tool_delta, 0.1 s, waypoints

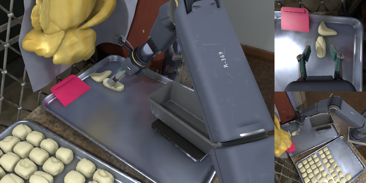R -49 547 697, -55 79 28, 46 0 89, 61. Camera 600, 3 66 75, 100 -5 0

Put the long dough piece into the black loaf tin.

R493500529500500500497
